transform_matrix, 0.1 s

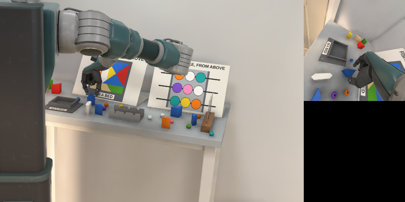R 570 -163 58, 0 1 -100, 65 76 0, 22, tips 15 21 124, 15 73 125, 6 44 75, -10 40 66, -21 39 60. Base. Camera -1081 -189 606, 94 -12 -33, -11 -99 6
matrix: -0.762 0.647 -0.002 0.570 0.647 0.762 0.006 -0.163 0.005 0.003 -1.000 0.058; gripper: 0.022; thumb: 0.015 0.021 0.124; index: 0.015 0.073 0.125; middle: 0.006 0.044 0.075; ring: -0.010 0.040 0.066; little: -0.021 0.039 0.060
base: 0.000 0.000 0.000

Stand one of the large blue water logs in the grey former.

matrix: -0.762 0.647 -0.003 0.569 0.647 0.762 0.006 -0.162 0.005 0.003 -1.000 0.050; gripper: 0.015; thumb: 0.015 0.027 0.124; index: 0.015 0.070 0.125; middle: 0.006 0.044 0.074; little: -0.021 0.039 0.059
